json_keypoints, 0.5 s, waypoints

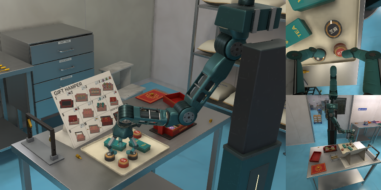R 266 407 63, 3 4 -100, -91 41 -1, 49, tips 0 -33 138, 28 16 137, -28 16 138. Base. Camera -916 1076 936, 77 -50 -40, -53 -84 4
{"arm": {"points": [262.6, 402.2, 182.5, 298.0, 392.9, 63.0, 234.6, 421.2, 62.2], "thumb": [0.0, -33.4, 138.2], "index": [28.4, 16.4, 137.3], "middle": [-28.4, 16.4, 138.0]}, "base": [0.0, 0.0, 0.000]}

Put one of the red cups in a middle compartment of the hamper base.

{"arm": {"points": [243.8, 406.4, 162.0, 277.1, 396.0, 42.0, 210.6, 416.8, 42.0], "thumb": [0.0, -33.6, 138.3], "index": [28.6, 16.8, 137.4], "middle": [-28.9, 17.0, 137.9]}}
